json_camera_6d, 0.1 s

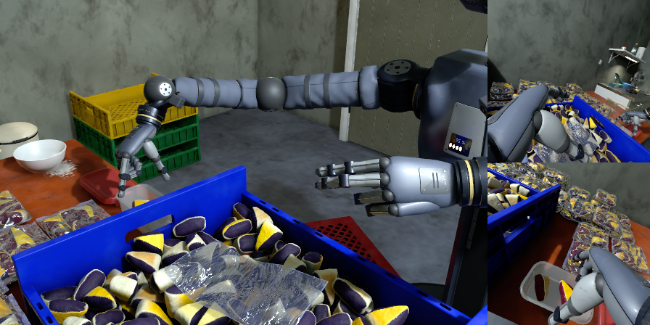R -227 50 1114, 21 96 21, -76 29 -58, 72, tips 15 -12 123, 16 106 124, 6 43 74, -10 40 66, -21 39 60. L 156 27 704, -62 15 77, 78 9 62, 96, tips 15 12 123, 24 -105 124, 6 -106 125, -10 -39 70, -21 -38 62. Camera 1352, -1 -90 -44
{"right": {"position": [-0.227, 0.050, 1.114], "rotation": [0.618, 0.038, -0.785, -0.758, 0.294, -0.582], "gripper": 0.072, "thumb": [0.015, -0.012, 0.123], "index": [0.016, 0.106, 0.124], "middle": [0.006, 0.043, 0.074], "ring": [-0.010, 0.040, 0.066], "little": [-0.021, 0.039, 0.060]}, "left": {"position": [0.156, 0.027, 0.704], "rotation": [-0.022, -0.984, 0.175, 0.782, 0.093, 0.616], "gripper": 0.096, "thumb": [0.015, 0.012, 0.123], "index": [0.024, -0.105, 0.124], "middle": [0.006, -0.106, 0.125], "ring": [-0.010, -0.039, 0.070], "little": [-0.021, -0.038, 0.062]}}

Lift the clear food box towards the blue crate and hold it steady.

{"right": {"position": [-0.227, 0.062, 1.119], "rotation": [0.618, 0.038, -0.785, -0.758, 0.294, -0.582], "gripper": 0.072, "thumb": [0.015, -0.012, 0.123], "index": [0.015, 0.105, 0.124], "middle": [0.006, 0.044, 0.074], "ring": [-0.010, 0.040, 0.066], "little": [-0.021, 0.039, 0.060]}, "left": {"position": [0.156, 0.027, 0.704], "rotation": [-0.021, -0.984, 0.175, 0.782, 0.093, 0.616], "gripper": 0.096, "thumb": [0.015, 0.012, 0.123], "index": [0.024, -0.106, 0.124], "middle": [0.005, -0.106, 0.125], "ring": [-0.010, -0.039, 0.068], "little": [-0.021, -0.039, 0.060]}}
